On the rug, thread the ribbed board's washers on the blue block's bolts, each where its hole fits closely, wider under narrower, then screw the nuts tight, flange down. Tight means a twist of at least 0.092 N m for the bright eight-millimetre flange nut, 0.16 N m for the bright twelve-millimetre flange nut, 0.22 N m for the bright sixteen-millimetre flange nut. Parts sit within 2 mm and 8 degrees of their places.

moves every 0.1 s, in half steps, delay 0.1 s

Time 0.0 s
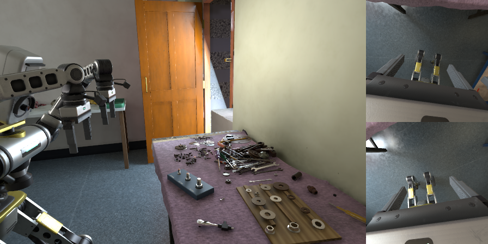C514 R418560416500600500506500400110e374518361 L421556480500600500506500400110e373516532

hold
R500496500 L500496500
R500484500e500484500 L500484500e500484500
R500468500e500468500 L500468500e500466500
R500456500e500458500 L500458500e500458500
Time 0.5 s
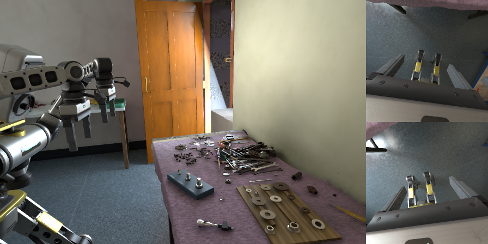C514 R419558416500600500506500400110e374517361 L421554480500600500506500400110e373514532

R500450500e499456503 L500450500e501458497
R500450500e499458503 L500450500e501458497
R500458500e500460500 L500458500e499460498
R500462500e500462500 L500462500e500460500
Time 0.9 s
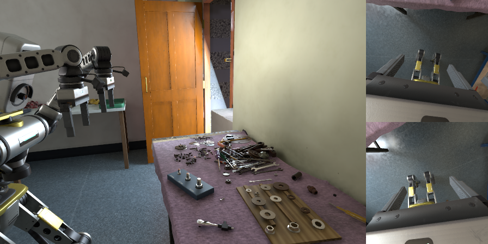C514 R418547416500600500506500400110e373507362 L421543480500600500506500400110e373505531

R500464500e500462500 L500464500e500460500
R500462500e500462500 L500462500e500460500
R500462500e500462500 L500460500e500462500
R500464500e500462500 L500462500e501462502
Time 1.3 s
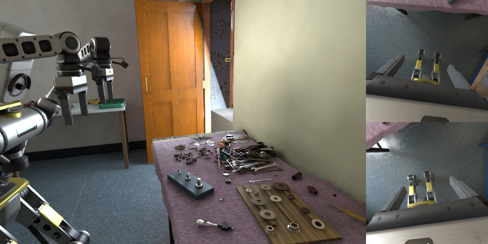C514 R418538416500600500506500400110e374498362 L421534480500600500506500400110e373496531

R500468500e501462497 L500468500e501462502
R500478500e500466496 L500478500e502466504
R500490500
hold
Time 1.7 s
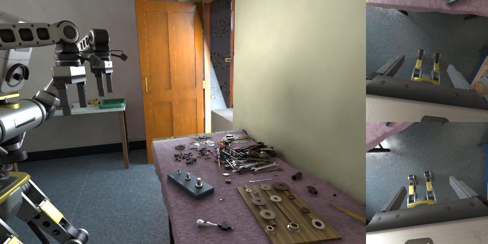C514 R418532416500600500506500400110e374490361 L421528479500600500505500400110e373488532

hold
hold
hold
R500500500 B501500499
B509500492
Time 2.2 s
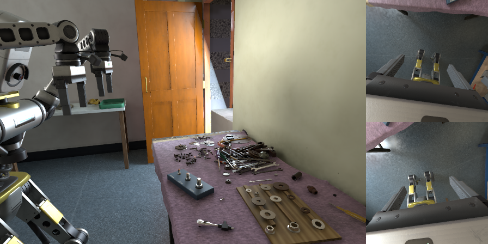C514 R418532416500600500506500400110e374490361 L421528480500600500506500400110e373488532

B521500480
L506502498 B535499468
R506502498 B547498457
B555497450
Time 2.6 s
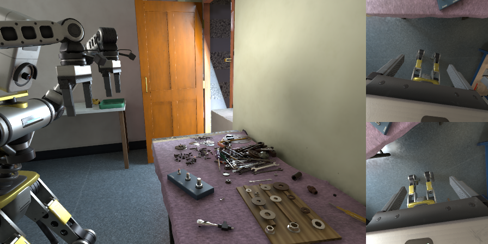C514 R427532410500600500498500400110e377490359 L434528473501600500498500400110e386488529

R501500497 B559497446
B559497445
B556497448
B549498454
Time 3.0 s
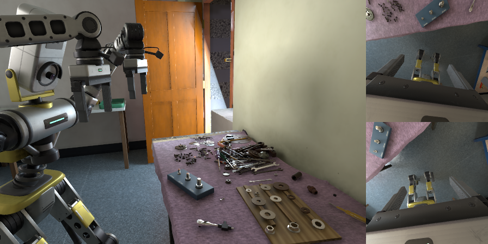C514 R444532392500600500482500402110e387490350 L462529453500600500482500402110e423488517

B539499464
B526499475
B512499488
R497498503 B506500502
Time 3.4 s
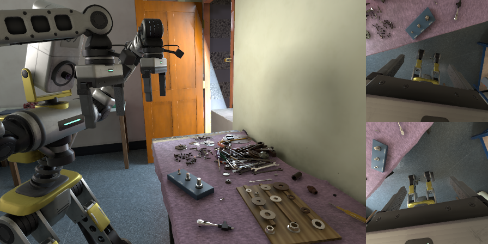C514 R454533380500600500472500404110e393490344 L477529439500600500472500404110e448488505

B511501518
L502500504 B522501532
B534501545
R506502500 L504502500 B543502556
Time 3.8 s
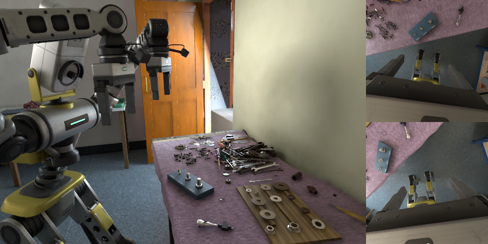C514 R464532385500600500479500402110e403490343 L483528445500600500479500402110e451488507

B549503564
B553503569
L501500502 B554503570
B551503568
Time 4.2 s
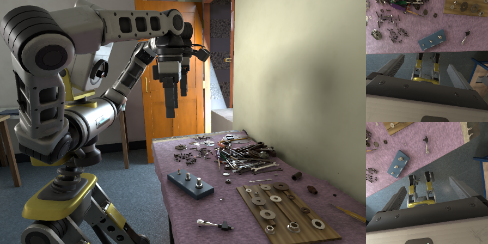C514 R497532400500600500499500400110e442490347 L503528462500600500499500400110e458488516

B547503563
B540503555
B532502543
B522501529
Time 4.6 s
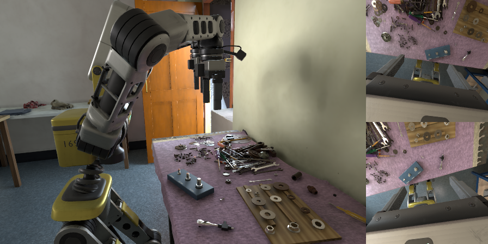C514 R523533419500600500517500401110e481490358 L518529482500600500517500401110e463488527

R497498497 B511500515
R496498495 L498498496
hold
hold
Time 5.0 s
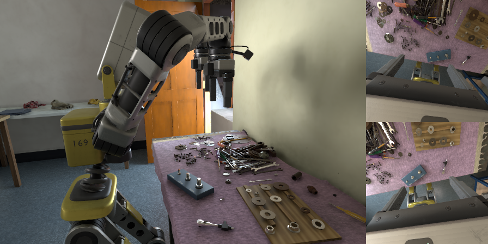C514 R527532423500600500521500402110e492490362 L520528486500600500521500402110e465488531

hold
hold
hold
R514516503500506500460 L488500522500496500500
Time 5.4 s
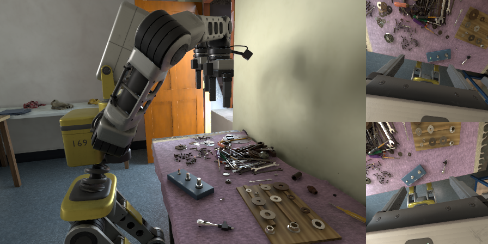C514 R527532423500600500521500402110e491490362 L520528486500600500521500402110e465488530

R533536506500512500460 L474500547500490500500
R548554513500520500465 L462500572500484500500
R560566515500524500500 L455500585500482500500e441510561
R564572515500526500500e547530524 L449500592500480500500e432516562
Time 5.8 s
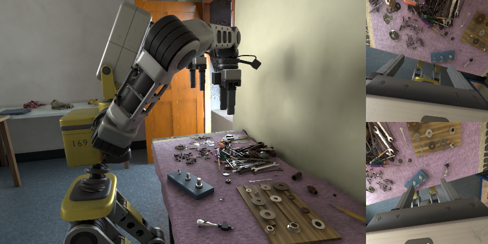C514 R535541425500600500510500400066e495492364 L514528498500600500529500404110e459489538

R566574514500528500500e548536523 L448500595500478500500e434524561
R569574515500528500500e544532529 L449500592501480502500
R569574515499526498500e545538531 L451498587501482502500e454544557
R568574513499526498500e546548529 L461500570501484502500
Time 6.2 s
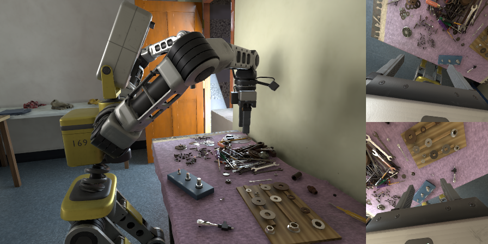C514 R548556428499600500491500400066e506499370 L504528516501600500542499409110e444494552

R569574515502526499500 L475500549501488502500
R568576513502524499500 L486498523
R566576514499522498500 L496500506
R567574516499522498500e538560545
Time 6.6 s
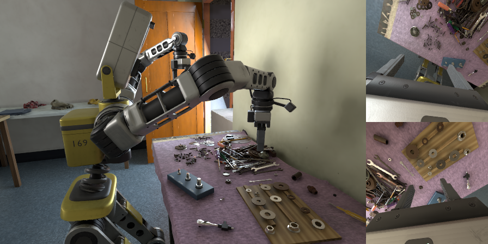C514 R565574431499600500470500405066e516509378 L497528527500600500550500413110e439501559

R569574515499522498500e533568545
R564576513502526499500e529566551
R557576513502528499500
R548580513499524498500
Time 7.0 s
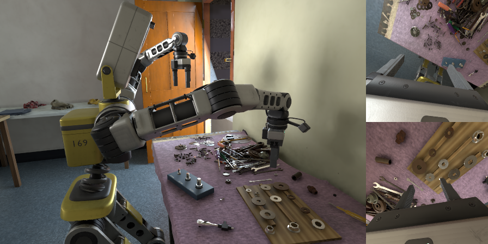C514 R580591434499600500452500412066e523523389 L497528527500600500550500413110e439501559

R538580508499516498500
R523566504499510498500
R512546502501508497500 L500500500
R504524500
